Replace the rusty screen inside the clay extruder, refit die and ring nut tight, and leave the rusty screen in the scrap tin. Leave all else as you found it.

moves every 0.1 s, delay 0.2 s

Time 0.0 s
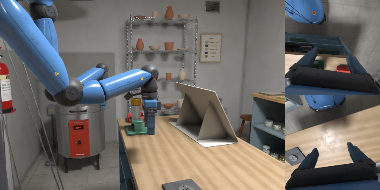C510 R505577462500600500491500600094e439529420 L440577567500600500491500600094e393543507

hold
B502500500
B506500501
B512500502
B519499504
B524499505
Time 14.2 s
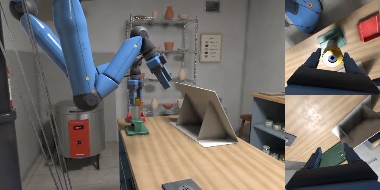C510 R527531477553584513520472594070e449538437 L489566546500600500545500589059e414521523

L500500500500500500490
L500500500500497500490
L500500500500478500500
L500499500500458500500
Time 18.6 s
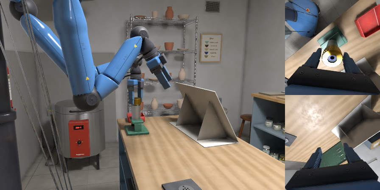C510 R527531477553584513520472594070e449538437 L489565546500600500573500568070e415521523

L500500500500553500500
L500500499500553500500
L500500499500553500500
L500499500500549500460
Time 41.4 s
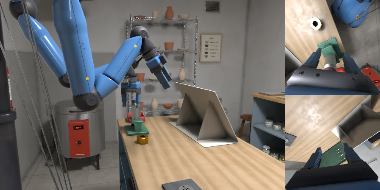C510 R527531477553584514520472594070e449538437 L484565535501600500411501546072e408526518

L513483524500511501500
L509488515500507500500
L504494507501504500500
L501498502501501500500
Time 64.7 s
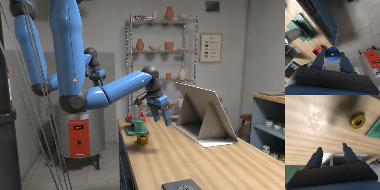C510 R522576476526594521442498582065e437538430 L438553571522596518417508555047e373538516

R507512447498504501500
R507513447498504501500
R507513447498504501500
R507513448499504501503
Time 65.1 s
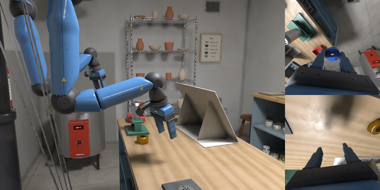C510 R525582453525595517448498585065e432538430 L438553571522596518417508555047e373538516

R507513447498505501500
R507513447498505501500
R508513447498504501500
R508513447498504501500
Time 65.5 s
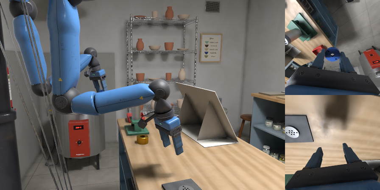C510 R527588430524596515454498589068e434538432 L438553571522596518417508555047e373538516

R508512448498504501500
R507511450498504501500
R506509459498503501500
R504507471499503501500
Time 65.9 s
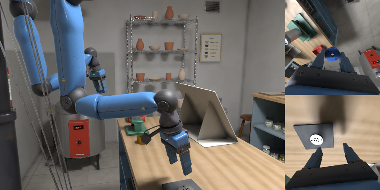C510 R530593407524596512459499591068e442539430 L438553571522596518417508555047e373538516

R503504483499502501500
hold
R500500499
hold
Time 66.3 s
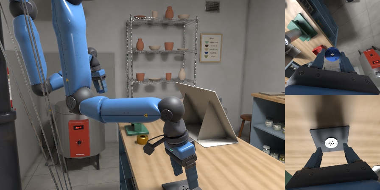C510 R531595399523597510461499592068e446538428 L438553571522596518417508555047e373538516

hold
R500499499500501500500
R501500499500504500500
R501501500500509500500
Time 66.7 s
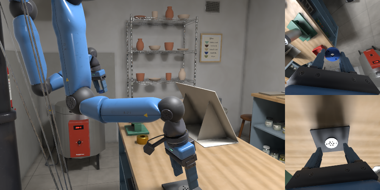C510 R531595398523597510462500593068e446538428 L438553571522596518417508555047e373538516

R500501500500513500500
R500501500500516500500
R500501500500517500500
R501501499500518500500
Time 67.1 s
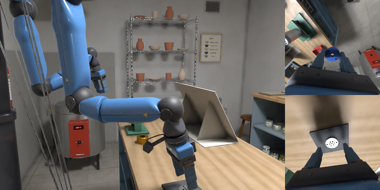C510 R531596398524597506479500598068e445538429 L438553571522596518417508555047e373538516

R501501499500518500500
R501502499500517500500
R501502499499517500500
R500501500500518500500
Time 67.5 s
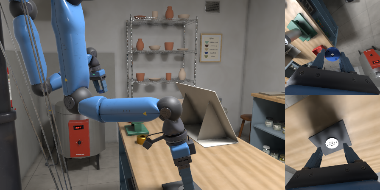C510 R532596398525597499506500600068e443538429 L438553571522596518417508555047e373538516

R500501500500518500500
R500501499500518500500
R500501499500517500500
R500501499500517500500
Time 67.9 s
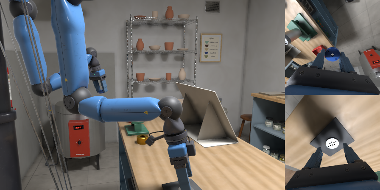C510 R532597398523597492533500594068e443538430 L438553571522596518417508555047e373538516

R500502499500518500500
R500502500500518500500
R500501500500517500500
R500501500500517500500
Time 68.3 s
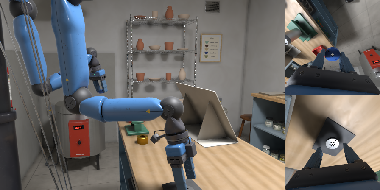C510 R532598398520597486557500582068e444538430 L438553571522596518417508555047e373538516

R499501500500518500500
R499501499500518500500
R499502499500517500500
R499502500500516500500
